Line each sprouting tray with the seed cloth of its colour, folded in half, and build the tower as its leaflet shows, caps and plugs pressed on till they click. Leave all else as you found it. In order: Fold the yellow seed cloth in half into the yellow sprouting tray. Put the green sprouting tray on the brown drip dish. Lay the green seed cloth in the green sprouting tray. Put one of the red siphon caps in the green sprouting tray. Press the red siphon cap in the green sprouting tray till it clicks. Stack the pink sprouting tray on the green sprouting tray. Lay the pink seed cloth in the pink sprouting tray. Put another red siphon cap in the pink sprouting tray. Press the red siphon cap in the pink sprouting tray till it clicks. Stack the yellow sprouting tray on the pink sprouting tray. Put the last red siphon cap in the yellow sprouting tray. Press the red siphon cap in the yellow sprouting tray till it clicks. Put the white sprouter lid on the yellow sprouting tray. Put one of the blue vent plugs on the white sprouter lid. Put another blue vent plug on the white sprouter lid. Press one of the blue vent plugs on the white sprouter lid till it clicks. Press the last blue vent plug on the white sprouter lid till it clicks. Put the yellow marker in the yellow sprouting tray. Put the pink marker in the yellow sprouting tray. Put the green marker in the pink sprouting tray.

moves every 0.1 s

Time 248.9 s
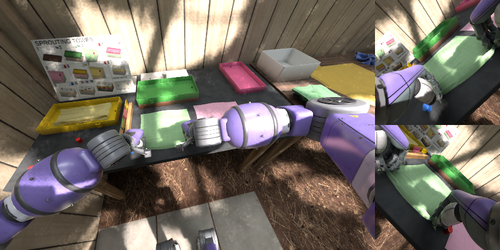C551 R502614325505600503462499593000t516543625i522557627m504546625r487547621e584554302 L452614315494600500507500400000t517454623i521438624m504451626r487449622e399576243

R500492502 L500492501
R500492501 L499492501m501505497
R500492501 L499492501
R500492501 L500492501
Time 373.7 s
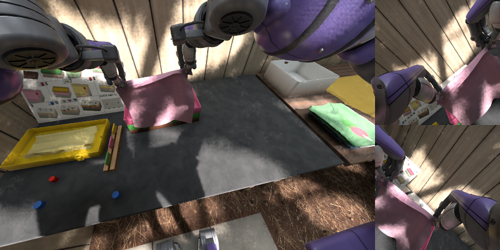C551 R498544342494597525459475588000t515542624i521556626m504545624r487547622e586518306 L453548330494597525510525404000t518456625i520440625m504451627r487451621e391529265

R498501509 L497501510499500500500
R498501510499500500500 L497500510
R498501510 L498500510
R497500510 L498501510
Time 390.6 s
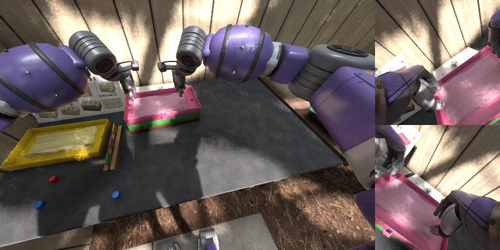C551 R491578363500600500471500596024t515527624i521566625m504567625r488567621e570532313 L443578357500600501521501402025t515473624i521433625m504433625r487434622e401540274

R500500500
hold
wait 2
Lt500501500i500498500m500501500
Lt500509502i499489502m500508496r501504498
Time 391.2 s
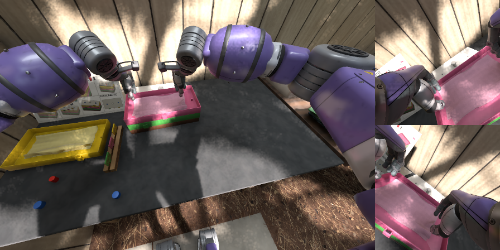C551 R491578363500600500471500596024t515527624i521566625m504567625r488567621e570532313 L443578357500600501521501402025t515473624i521432626m504434625r487434622e401540274

Lt500523502i497475502m501521477r502518485
Lt500533500i495467499m502522460r503528463
Lt500531497i495472496m501514458r502521453
Li498484496m501503473r501507465
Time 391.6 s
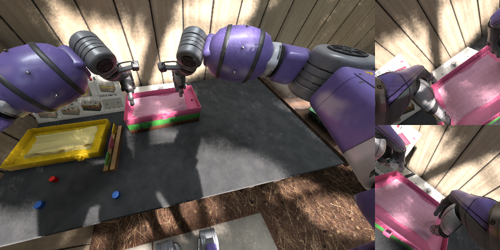C551 R491578363500600500471500596024t515527624i521566625m504567625r488567621e570532313 L443578357500600501521501402065t515507624i516397625m505457582r490461579e401540274

Li499494498m501500488r500498482
Lm501500495r500499492
Li499500500m500500498
R505500501500498500500 L495501494t500490501i499505501
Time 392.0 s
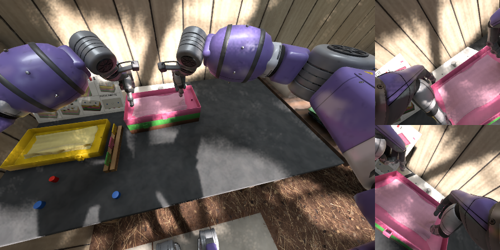C551 R491578363500600500471500596024t515527624i521566625m504567625r488567621e570532313 L443578357500600501521501402072t515512623i516394624m506457574r490460567e401540274

R514499503500495500500 L487502483t500485502i499511502
R520499504500494500500 L481503475500499500500t500485501i500511501
R522499505500493500500 L479504473t500488500i500513500
R522499505500493500500 L479504474499499500500t500489500i500511500
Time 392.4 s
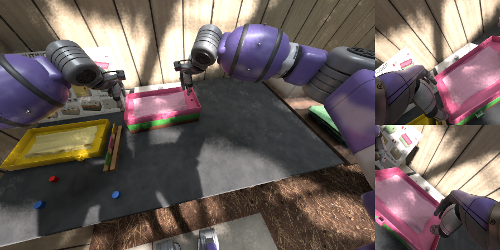C551 R499578365500600500463500593024t515527624i521566625m504567625r488567621e577533311 L436579348500600501522501402049t515496625i515408625m506457574r490460566e393541265

R523499505500493500500 L480504474499499500500t500488500i500512500e481495475
R523500504500492500500 L479503473t500487500i500512500
R523500504500492500500 L479503473500499500500t500489500i500512500
R522499505500493500500e517495491 L479504473t500491500i500511500
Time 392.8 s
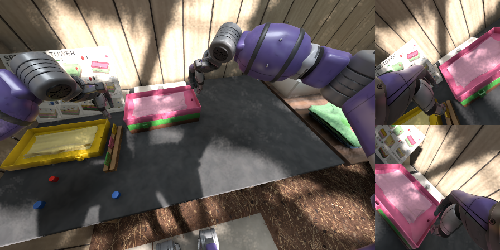C551 R510577367500600501451499587024t515527624i521566625m504567625r488567621e585533307 L426581335500600501523501403025t515480625i515424625m506457574r490460566e385539253

R522499505499493500500e514497492 L479504474499499500500t500499500i500504500m500500499r500500499
R522499505499493500500e513499492 L480503474i500502500m501500500
R523500505500493500500 L480503474t500501500i500501500m501500500
R523500505500493500500 L479504473500499500500t501495499i501506499m500500499
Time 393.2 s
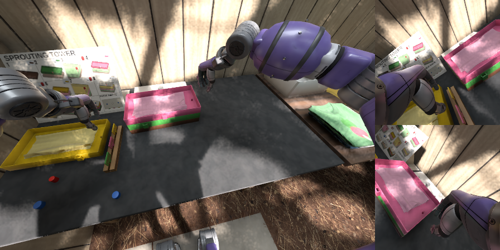C551 R519577369500600500442500581024t515527624i521566625m504567625r488567621e592532303 L417583323500600500524500403022t515480625i515428625m507457574r490460566e379537239

R522499504500493500500 L479504474t500498500i500502500m499500500
R522499505500493500500 L479504473499499500500t500496499i500503499
R523499505500493500500 L479504473t500493499i500506499m500500499r500500498
R524500505500492500500 L479507475499499500500t500499500i499499500m500500501r500500501
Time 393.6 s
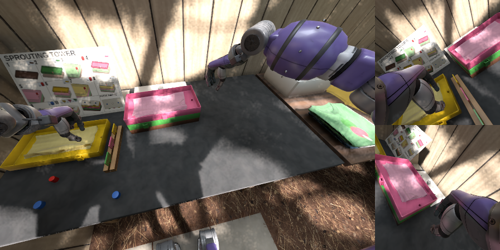C551 R529577371500600500433500575024t515527624i521566625m504567625r488567621e596532300 L408585311500600500526500403013t515473624i516434624m506457573r490460565e376534224

R525500505500491500500 L479511478t500502501r500500501
R525500504500491500500 L479515480500499500500t500504501
R527500505500491500500 L479516481
R527500505500490499500 L479516481500499499500
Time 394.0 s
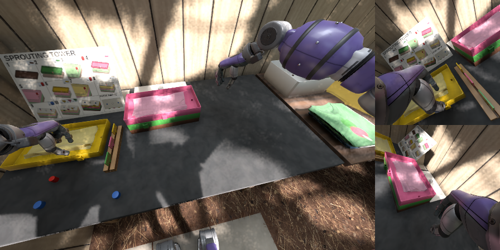C551 R541577373500600500424500565024t515527624i521566625m504567625r488567621e599533297 L399591303500600500527500404018t515477625i515430625m506457575r490460566e376530212

R527500505500490499500 L479516480
R526500504500490500500e502498499 L479516481500499500500
R526500504500490500500 L479516481
R526500505500491500500 L479516480
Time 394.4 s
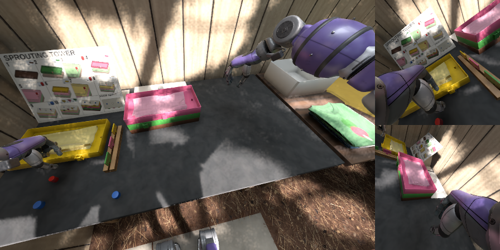C551 R552576375500600500415500553024t515527624i521566625m504567625r488567621e600533296 L390597294500600500528500404018t515477625i515430625m506457575r490460566e377526203

R526501505500491499500 L479515481500499500500
R527501505500490499500 L479516481
R526500505499490500500 L480515482
R520500504500493500500 L483512485
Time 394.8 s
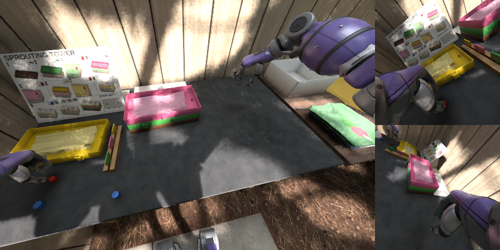C551 R563577377499600500408500540024t515527624i521566625m504567625r488567621e598533298 L381604286500600500529500404018t515477625i515430625m506457575r490460566e379522197

R509500502 L492506493
R502500500500499499500
hold
hold
hold
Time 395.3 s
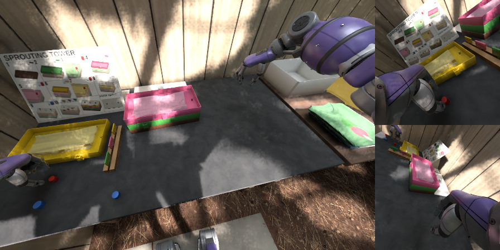C551 R565577377500600500408500538024t515527624i521566625m504567625r488567621e597533299 L380605285500600500529500404018t515477625i515430625m506457575r490460566e379521196

hold
L501499500
hold
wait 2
L500506500500499500500
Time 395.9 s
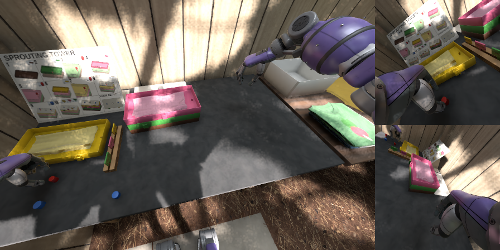C551 R564577377500600500408500539024t515527624i521566625m504567625r488567621e597533299 L380605285500600500529500404018t515477625i515430625m506457575r490460566e379521196

L500512500
L500514500
L499514500
L499514500
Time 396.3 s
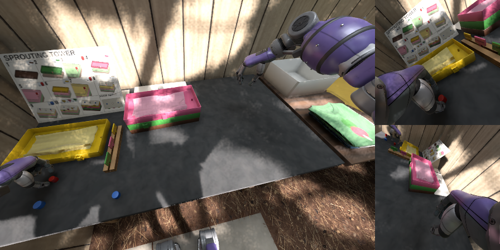C551 R564577377500600500408500539024t515527624i521566625m504567625r488567621e597533299 L380610285500600500530500405018t515477625i515430625m506457575r490460566e378523198

L499513499
L500508499
hold
L500500500
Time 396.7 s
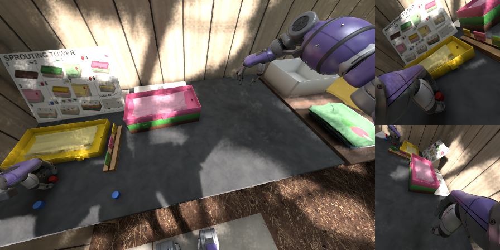C551 R564577377500600500408500539024t515527624i521566625m504567625r488567621e597533299 L380614285500600500530500405018t515477625i515430625m506457575r490460566e378524199

hold
hold
hold
L499500500
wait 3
Lt500493500i500504500
hold
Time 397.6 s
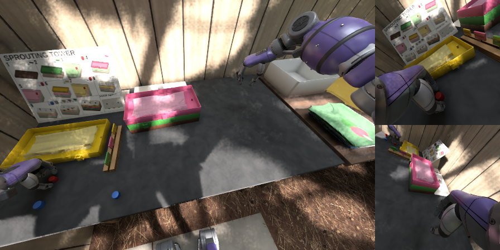C551 R564577377500600500408500539024t515527624i521566625m504567625r488567621e597533299 L380614285500600500530500405017t515476625i515430625m506457575r490460566e378524199

Li500504500
Lt500495500i500505500
Lt500496500
Lt500495500i500505500
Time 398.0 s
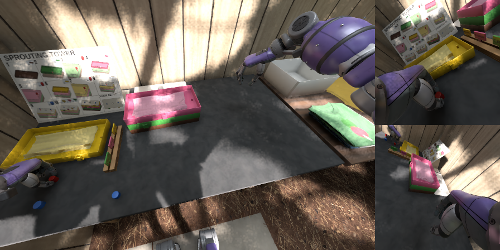C551 R564577377500600500408500539024t515527624i521566625m504567625r488567621e597533299 L380614285500600500530500405008t515469625i515435625m506457574r490460566e378524199

Lt500495500i501505500
Lt500499500i500501500
Lt501493498i501506498m500500499r500500499
Lt501487495i502512496m500500497r500500497
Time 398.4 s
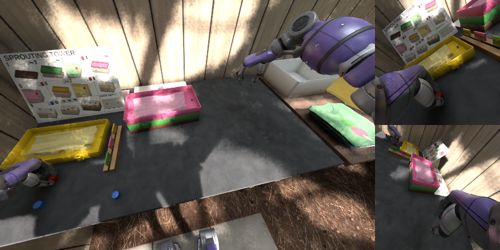C551 R564577377500600500408500539024t515527624i521566625m504567625r488567621e597533299 L380614285500600500530500405005t515467625i515437626m506457574r490460566e378524199

Lt502482493i503517494
Lm500500497r500500497
Li502517494m500500497r500500497
Lt502485495m500500497
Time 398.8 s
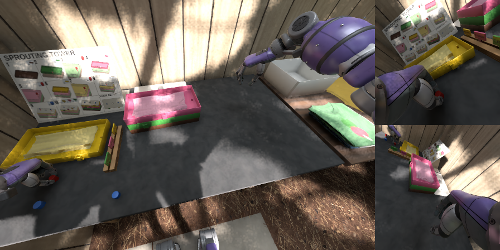C551 R564577377500600500408500539024t515527624i521566625m504567625r488567621e597533299 L380614285500600500530500405002t515464624i516438625m506457571r490460563e378524199

Lm500500497r500500497
hold
Lm500500497r500499497
hold
hold
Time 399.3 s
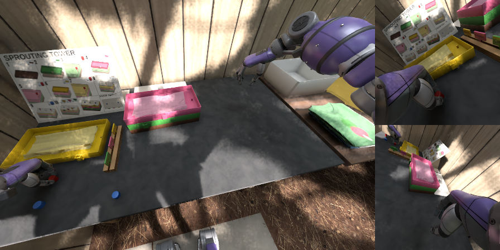C551 R564577377500600500408500539024t515527624i521566625m504567625r488567621e597533299 L380614285500600500530500405002t515465624i515438625m506456567r490459558e378524199

L500492500m500500497r500499498
L500483500
L500480500
L502480501m500499498r500499499e502495492
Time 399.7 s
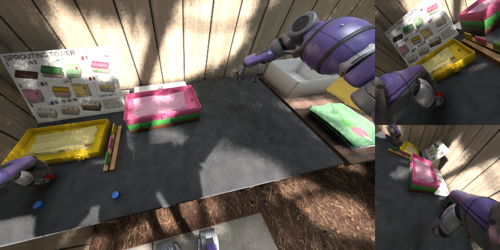C551 R564577377500600500408500539024t515527624i521566625m504567625r488567621e597533299 L380608285500600500530500405002t515465624i515438625m506456564r490458556e378522197

L510480508e501502498
L519481515
L524482518500501500500
L524479519
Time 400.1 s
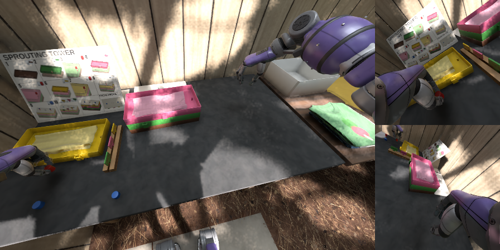C551 R565576377500600500408500539024t515527624i521566625m504567625r488567621e597533299 L387599290500600500529500404003t515465624i515438625m506455562r490457556e378523198

L525481518500501500500
L525481519500501500500
L524481518500501500500
L524481518500501500500
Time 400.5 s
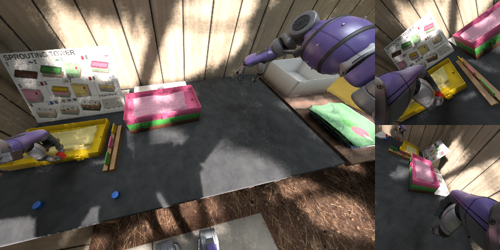C551 R565576377500600500408500539024t515527624i521566625m504567625r488567621e597533299 L397591298500600500528500404003t515465624i515438625m506455562r490457556e377527205

L524481518500501500500
L525483519500501500500
L529489521500501500500e500510535
L534496523
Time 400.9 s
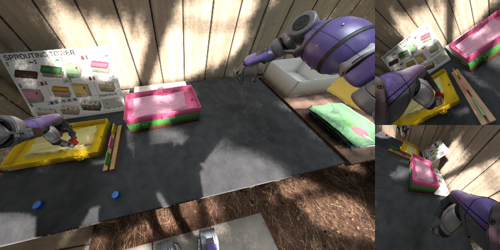C551 R565576377500600500408500539024t515527624i521566625m504567625r488567621e597533299 L409584307500600500527500404003t515465624i515438625m506455562r490457556e376532218

L535500524
L535501524
L536500524
L536500524
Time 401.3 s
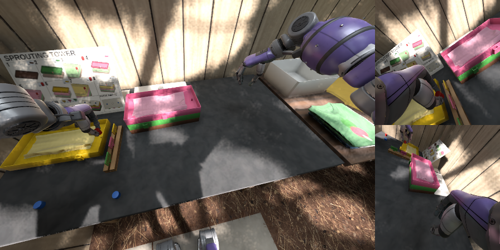C551 R564577377500600500408500539024t515527624i521566625m504567625r488567621e597533299 L424585317500600500526500404003t515465624i515438625m506455562r490457556e379539237

L536500524e516509543
L536500524
L535500524
L536500524501501500500
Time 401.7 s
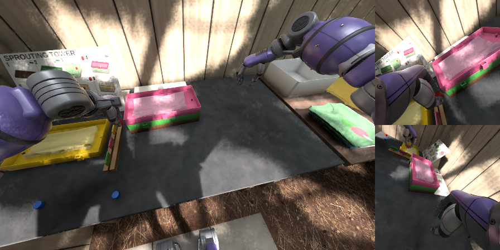C551 R564577377500600500408500539024t515527624i521566625m504567625r488567621e597533299 L440584327500600500526500404003t515465624i515438625m506455562r490457556e387543256

L536500524
L535500524e528502535
L535500523
L535500523
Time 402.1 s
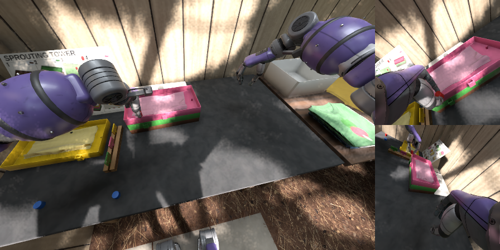C551 R564577377500600500408500539024t515527624i521566625m504567625r488567621e597533299 L453584337499600500526500403003t515465624i515438625m506455562r490457556e399545271

L535500524
L536500524
L535500524e534497524
L535500523
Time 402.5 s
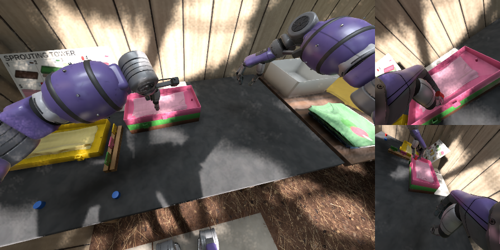C551 R564577377500600500408500539024t515527624i521566625m504567625r488567621e597533299 L470585348499600500526500403003t515465624i515438625m506455562r490457556e414545282

L536499524
L535500524500501500500
L535500524
L536500524
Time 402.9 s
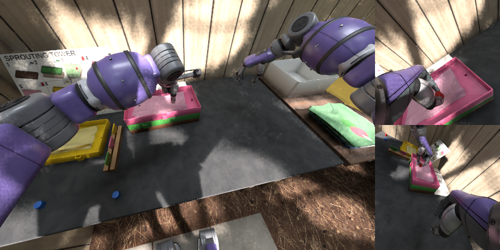C551 R564577377500600500408500539024t515527624i521566625m504567625r488567621e597533299 L484585358499600499525500403003t515465624i515438625m506455562r490457556e431544290

L535500523e542492512
L535500523e543490510
L527503521e536490506
L518506519e529489504
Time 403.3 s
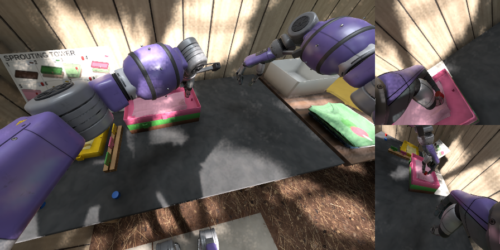C551 R564577377500600500408500539024t515527624i521566625m504567625r488567621e597533299 L500585369499600499525500403003t515465624i515438625m506455562r490457556e449540295

L513507518e526489502
L512507517e527492501
L508508511e519497500
L503508504
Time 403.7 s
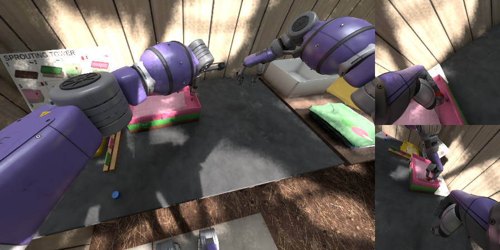C551 R564577377500600500408500539024t515527624i521566625m504567625r488567621e597533299 L505588375499600500525500403003t515465624i515438625m506455562r490457556e460537295

L500508500
L499508500
L499505500
hold
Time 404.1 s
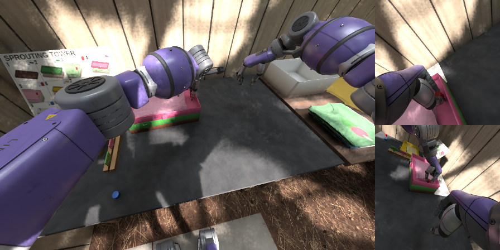C551 R564577377500600500408500539024t515527624i521566625m504567625r488567621e597533299 L505591375500600500525500403003t515465624i515438625m506455562r490457556e460538295

hold
L500500500
hold
L501502499
L501504498
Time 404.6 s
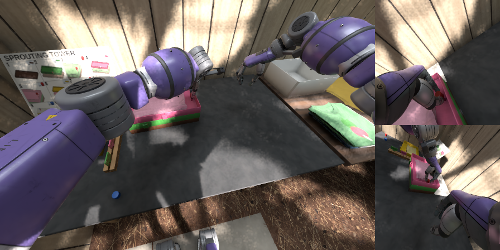C551 R564577377500600500408500539024t515527624i521566625m504567625r488567621e597533299 L505592375500600500525500403003t515465624i515438625m506455562r490457556e460539295

L501504499
hold
hold
hold
L499501500
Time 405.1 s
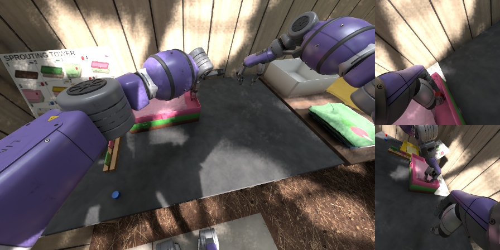C551 R564577377500600500408500539024t515527624i521566625m504567625r488567621e597533299 L505593375500600500525500403003t515465624i515438625m506455562r490457556e460539295

L499502500
L500503500
L500503500
L500504500
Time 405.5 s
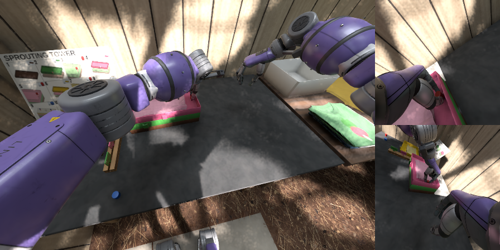C551 R564577377500600500408500539024t515527624i521566625m504567625r488567621e597533299 L505594375500600500525500403003t515465624i515438625m506455562r490457556e460540295

L500504500
L500503500
L500503500
L500503500
